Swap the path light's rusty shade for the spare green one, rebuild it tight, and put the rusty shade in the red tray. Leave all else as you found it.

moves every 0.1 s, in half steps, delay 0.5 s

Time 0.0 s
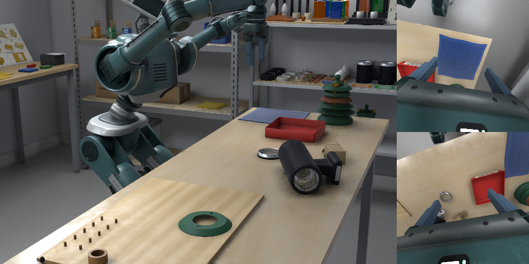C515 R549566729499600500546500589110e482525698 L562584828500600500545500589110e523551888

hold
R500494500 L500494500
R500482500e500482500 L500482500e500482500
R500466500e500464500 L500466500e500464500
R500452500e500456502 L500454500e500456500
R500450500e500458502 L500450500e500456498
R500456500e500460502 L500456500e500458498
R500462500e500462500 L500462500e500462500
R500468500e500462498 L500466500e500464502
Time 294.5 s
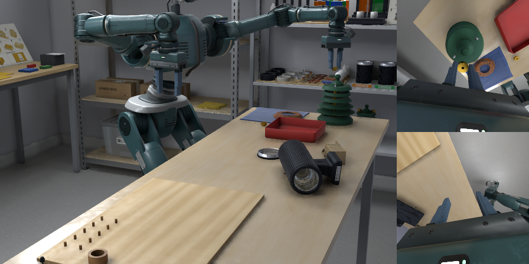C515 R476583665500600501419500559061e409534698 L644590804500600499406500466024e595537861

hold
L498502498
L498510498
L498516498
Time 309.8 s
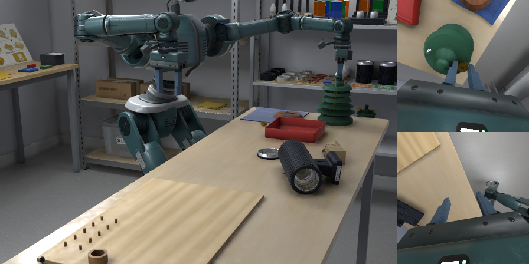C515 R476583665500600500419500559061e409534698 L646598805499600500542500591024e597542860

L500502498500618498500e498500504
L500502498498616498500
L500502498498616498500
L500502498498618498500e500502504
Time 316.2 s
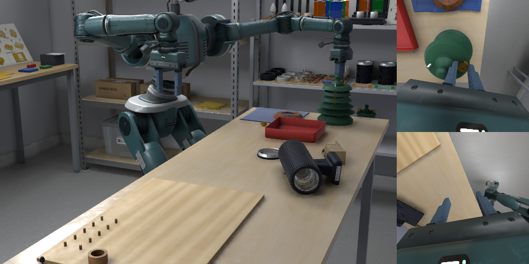C515 R476583665500600500419500559061e409534698 L646598805499600500577501564024e597543860

L500502498500618498500
L498502498498618498500
L498502498498618498500e500502506
L498502498500618498500
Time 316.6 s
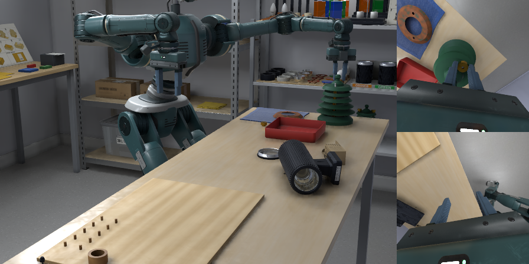C515 R476583665500600500419500559061e409534698 L646598805499600501598501479024e597543860

L498502498500618498500
L498502498500616500500e500502502
L498502498502618500500
L498502498500610500500e500496498
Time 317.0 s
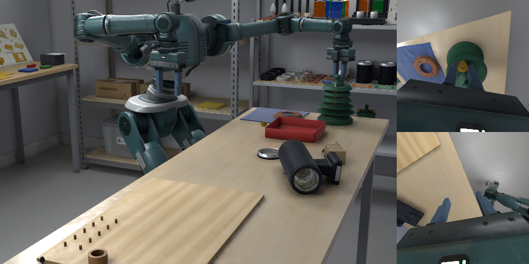C515 R476583665500600501419499559061e409534698 L646598805501600501534501406024e597544861

L498502498500568500500
hold
L498502500502506500500
hold
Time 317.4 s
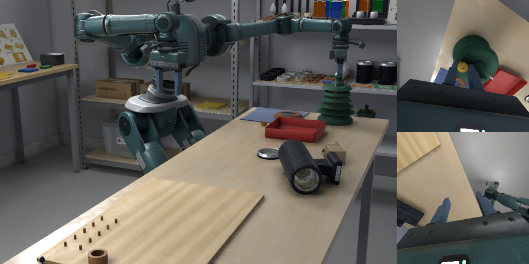C515 R476583665500600500419500559061e409534698 L646598805501600500457500410024e597545862

hold
L498500500502450500510
L498498500502400500506
L498498496500384502500
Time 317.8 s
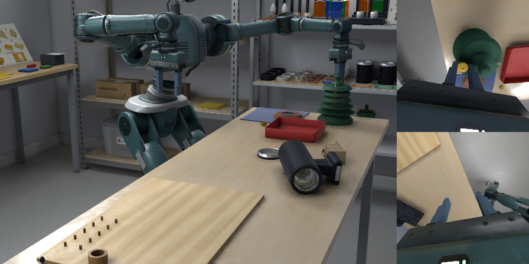C515 R476583665500600501419499559061e409534698 L646598805501600499432500426024e597544862

L502500496500380502500e500494494
L504502498500380500500
L504504498502382500500
L500500500500382502500e500494496
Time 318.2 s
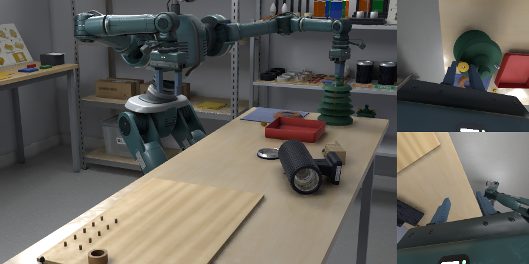C515 R476582665500600500419500559061e409534698 L645598805501600500463500407033e597544862

L500498502500380502500
L500498500500380502500
L500500500500384500500
L500500500500382500500e498494502
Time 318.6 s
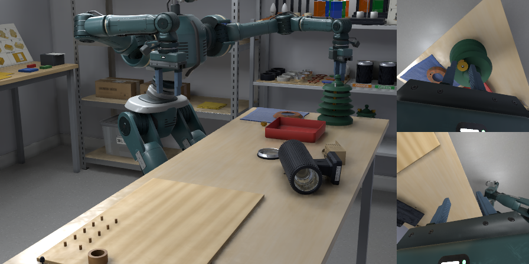C515 R476583665500600501419499559061e409534698 L646598805501600501549500413030e597544861

L498500500500382502500
L500498500500382502500
L500500500500382502500e500496498
L500500500500384502500
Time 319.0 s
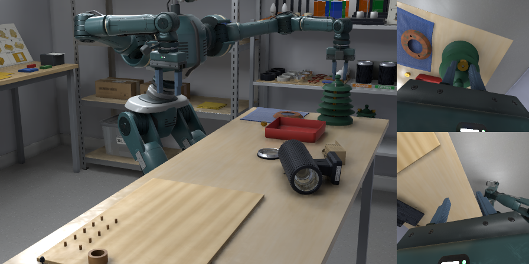C515 R476583665500600501419499559061e409534698 L646598805500600501600500496030e597543860

L500500500500382500500
L502502500500382502500e498494502
L500500500500382502500
L500500498500382500500
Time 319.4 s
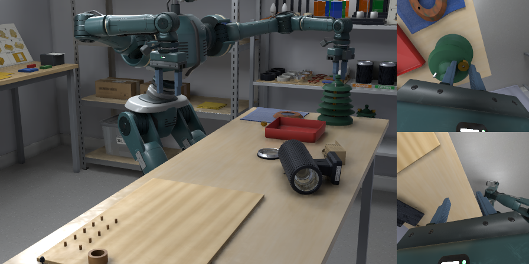C515 R476583665500600501419499559061e409534698 L645598805499600501573500568030e597542860

L500502498500382500500
L500500500500380502500e498494502
L500500500500382502500
L502500500500382500500
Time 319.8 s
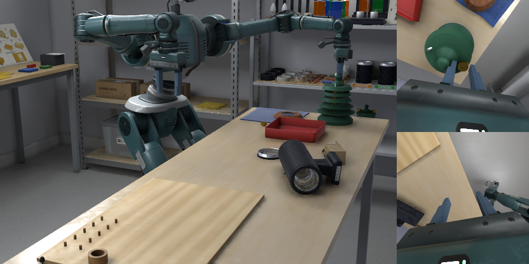C515 R476583665500600501419499559061e409534698 L646598805499600500481500598030e596541860

L502502500500384500500e498494504
L500504500498384502500
L500502500498392502500
L500502502500434500500
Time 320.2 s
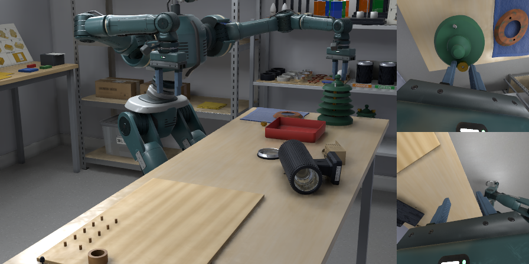C515 R476583665500600501419499559061e409534698 L646598804499600499416500555030e596541861

L500500500502476500500
L500500500500496500500
hold
hold
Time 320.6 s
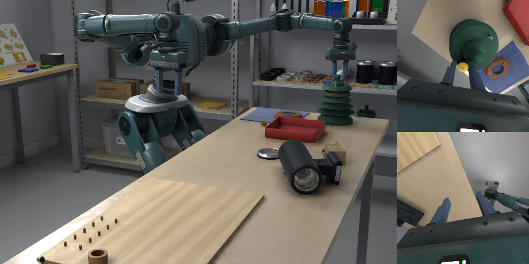C515 R476583665500600500419500559061e409534698 L646598805500600499404500472030e596540861

L500500500500550500484e498496500
L500500500500600498500
L500500498500616498500
L500500500500616498500e502502496
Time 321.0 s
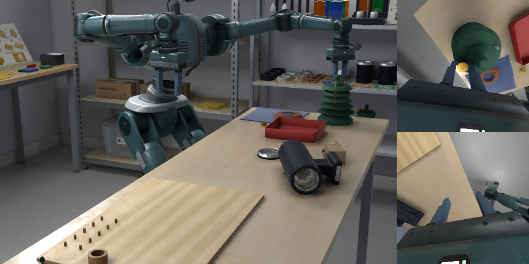C515 R476583665500600501419499559061e409534698 L646598805501600499407500462030e596541861

L500500500500618498500
L500500500500620498500
L500500500500616498500e502502496
L500500500500616498500
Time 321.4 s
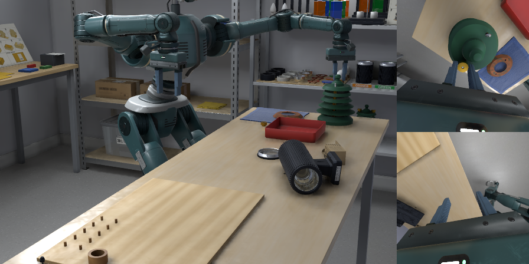C515 R476583665500600501419499559061e409534698 L646598805500600499405500531024e596541861

L500500500500616498500
L500500498498618498500e500500500
L500500498500618498500
L500500498500618498500
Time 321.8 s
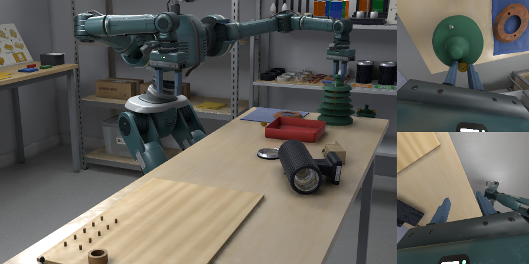C515 R476582665500600500419500559061e409534698 L645598805498600500466500594024e596542861

L500500498500618498500
L500500498500618498500e500498498
L500500498500618498500
L500500498500618498500
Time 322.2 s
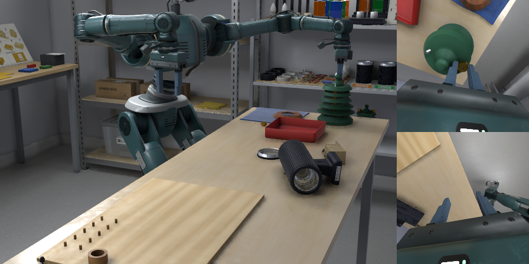C515 R476583665500600500419500559061e409534698 L646598805498600500552500586024e597542860

L500500498498616498500e500504504
L500502498498618498500
L500502498498620496500e500500506
L498502498498618496500
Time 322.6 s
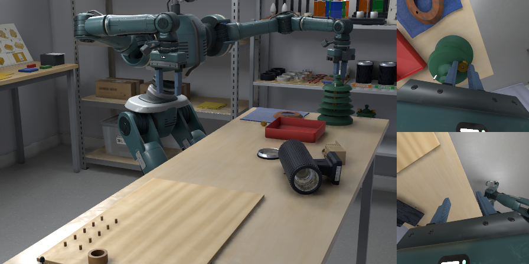C515 R476583665500600501419499559061e409534698 L646598805499600501597501523024e597543860

L498500498498618498500
L498500498500616498500e500504504
L498500498500620498500
L498500498500620500500e500498500
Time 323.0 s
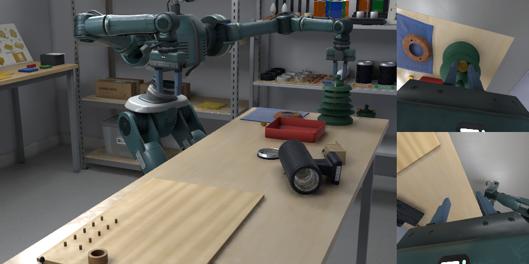C515 R476583665500600500419500559061e409534698 L646598805500600501571501430024e597543860

L498502498500618500500
L498502498500608500500
L498502498500568500500
L498502498500526500500
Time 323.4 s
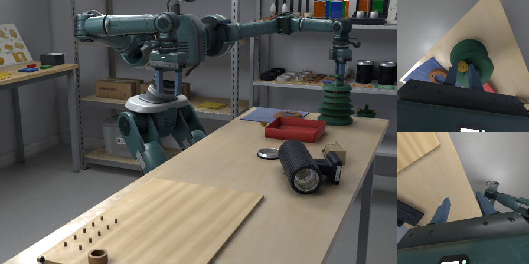C515 R476583665500600501419499559061e409534698 L646598805502600500490500401024e597544861

hold
hold
L498500500500450500510
L498498500500400500506e500494500
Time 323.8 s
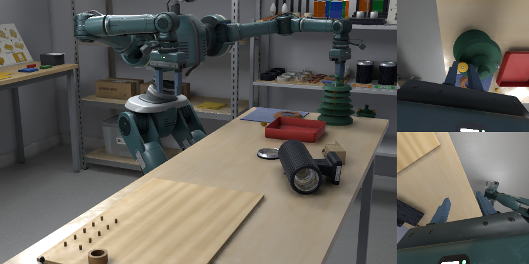C515 R476583665500600500419500559061e409534698 L646598805501600499433500426024e597545862

L498498500502382502500
L500498494500382502500
L502500498500382502500e500492494
L504504500500380500500
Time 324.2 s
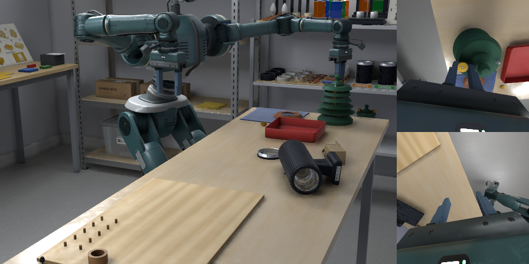C515 R476583665500600500419499559061e409534698 L646598805501600499443500418024e597545862

L502500500500380500500
L500498500500380502500
L500500500500382502500e500494496
L498500500500382502500
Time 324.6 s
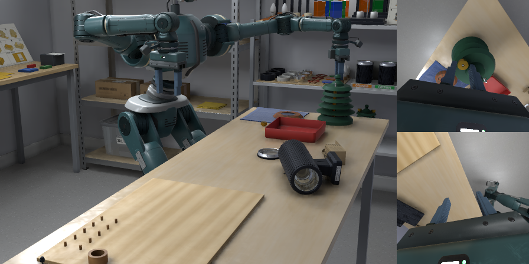C515 R476583665500600501419499559061e409534698 L645598805500600500529500404030e597544861

L498498500500382502500
L500500502500384502500e500494498
L500502500500384500500
L500498500500384500500
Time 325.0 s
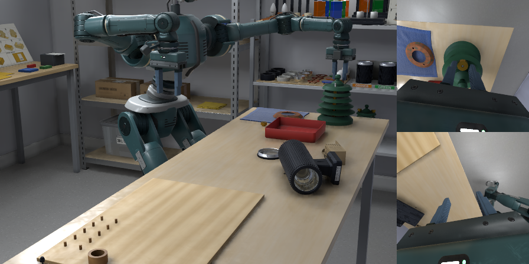C515 R476583665500600500419500559061e409534698 L646598805500600501597500475030e597543860

L500500500500384502500
L502502500500384502500e498494500
L502502500500382502500
L500498500500382502500
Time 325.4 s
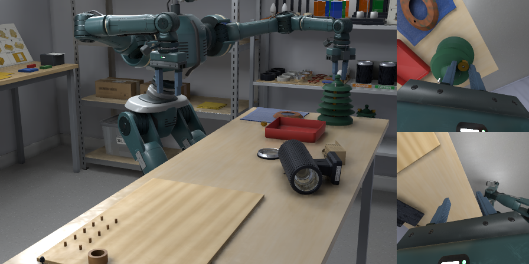C515 R476583665500600501419499559061e409534698 L645598805500600501580500560030e597542860

L500500500500384502500e498494502
L500502500500382500500
L500498498500382500500
L500498500500384502500
